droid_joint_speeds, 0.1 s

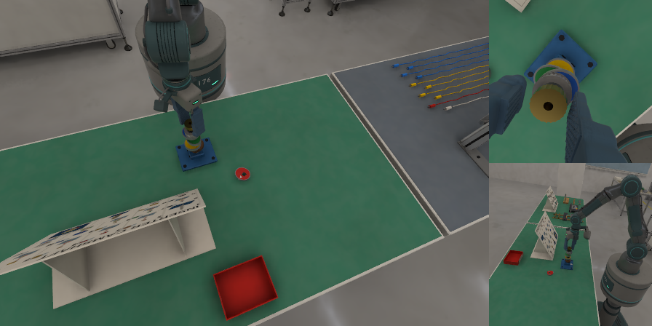R joints 31 19 121 0 40 -129, 405 -228 171, -1 0 -100, -99 -14 1, 45. Torso joints 204. Base. Camera 828 -401 746, -33 34 -88, 62 78 7

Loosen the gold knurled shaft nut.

[-0.09, -0.01, 0.02, 0.02, -0.01, 2.34, 0.50, 0.000, 0.000, 0.000, 0.00]
